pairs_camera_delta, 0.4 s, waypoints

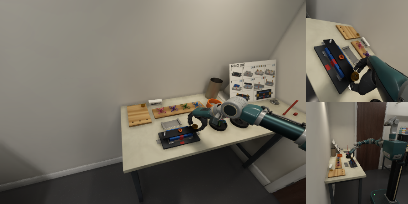R 226 126 611, -2 78 62, -64 -49 59, 38, tips 14 20 124, 24 73 126, 6 73 126, -10 40 64, -22 39 57. Base. Head -11 38. Camera 552, 0 -79 -62

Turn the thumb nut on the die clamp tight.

position x=+0 y=-1 z=+0 rotation rx=+1.2 ry=-31.2 rz=-24.5 grip=-1 thumb thumb_x=+1 thumb_y=+2 thumb_z=+0 index index_x=+0 index_y=-2 index_z=+0 middle middle_x=+0 middle_y=-2 middle_z=+0 ring ring_x=+0 ring_y=+0 ring_z=+1 little little_x=+0 little_y=+0 little_z=+3 | base forward=+0 left=+0 turn_left=+0.0 | head pan=+0.1 tilt=+0.0
